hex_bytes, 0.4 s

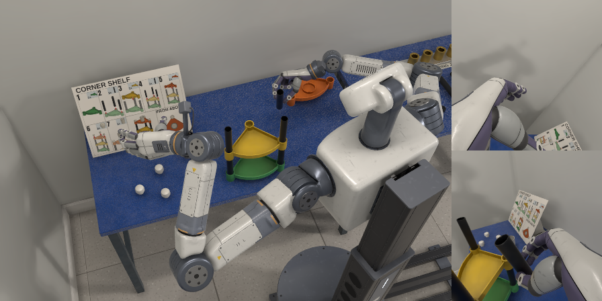R 156 1356 1209, -44 71 -55, -86 -17 48, 18, tips 15 30 124, 24 64 125, 6 62 125, -10 42 56, -22 42 51. L -254 1016 814, -39 45 81, 91 3 42, 96, tips 15 12 123, 21 -106 124, 4 -106 125, -13 -107 122, -28 -104 102. Base. Camera 1632, -3 81 58, 100 3 0

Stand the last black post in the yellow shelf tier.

ACBAD0A096F3B04AA3F6E800800800800800800800800800800800800800800800800800800800800800000800800800800800800800800800800800800800800800800800800
